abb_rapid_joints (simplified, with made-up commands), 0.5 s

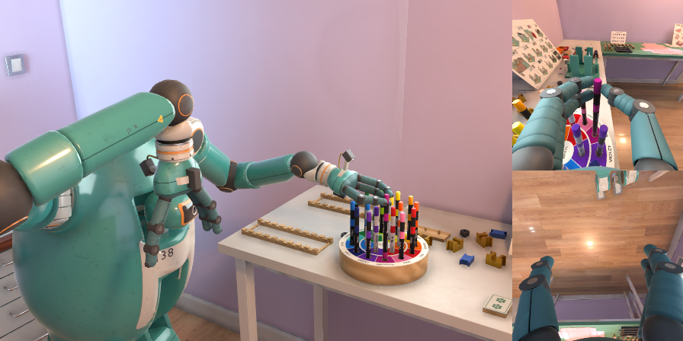R joints 108 78 -60 128 122 -99 0, 303 -189 334, 0 0 -100, 18 98 -1, 126, tips 0 -75 146, 12 74 147, -12 74 147. L joints -2 51 14 126 42 -34 104, 494 376 216, 96 -20 -21, -21 -98 -1, 8, tips 0 12 145, 12 -12 147, -12 -12 147. Torso joints 477. Base. Camera 829 -924 764, -44 84 -33, 89 45 -5
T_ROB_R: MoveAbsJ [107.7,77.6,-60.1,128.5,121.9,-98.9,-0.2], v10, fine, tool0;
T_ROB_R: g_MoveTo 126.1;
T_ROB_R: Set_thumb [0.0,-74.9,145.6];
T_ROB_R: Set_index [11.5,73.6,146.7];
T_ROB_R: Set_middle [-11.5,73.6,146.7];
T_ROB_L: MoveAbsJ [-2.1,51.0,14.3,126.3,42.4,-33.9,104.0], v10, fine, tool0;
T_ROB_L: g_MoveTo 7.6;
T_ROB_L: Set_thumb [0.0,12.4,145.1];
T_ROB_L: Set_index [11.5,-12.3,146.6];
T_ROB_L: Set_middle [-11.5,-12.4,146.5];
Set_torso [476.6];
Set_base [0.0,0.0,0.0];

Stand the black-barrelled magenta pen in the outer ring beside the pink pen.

T_ROB_L: MoveAbsJ [-0.3,54.7,13.4,126.2,44.8,-41.6,106.2], v30, fine, tool0;
T_ROB_L: g_MoveTo 0.0;
T_ROB_L: Set_thumb [0.0,6.9,143.0];
T_ROB_L: Set_index [11.5,-7.7,145.1];
T_ROB_L: Set_middle [-11.5,-7.8,145.0];
Set_base [-0.1,0.0,0.0];
